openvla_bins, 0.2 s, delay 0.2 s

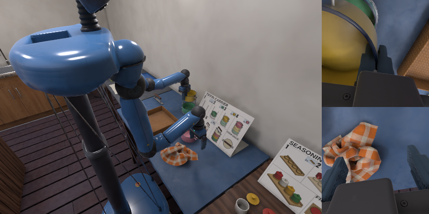R 222 210 1003, 11 81 58, 47 47 -74, 94. L 203 -77 1426, 6 82 57, -78 40 -49, 7. Base. Camera 1749, -6 -82 -57

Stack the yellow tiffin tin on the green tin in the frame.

128 128 128 128 128 128 255 129 146 140 128 128 128 1 128 128 128
